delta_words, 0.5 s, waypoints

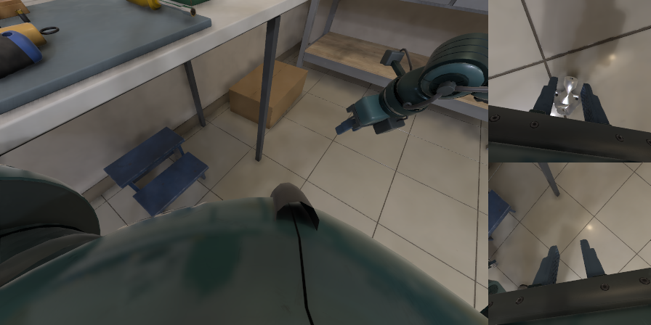R 260 310 323, -11 91 41, 96 0 27, 34. L -392 890 124, -7 98 18, 93 0 37, 37. Base. Head 12 55. Camera 923, 0 82 57, 100 0 0

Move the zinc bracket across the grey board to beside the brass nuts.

R right 0 L left 1 down 16 away 2 tipaway 0 B500500500
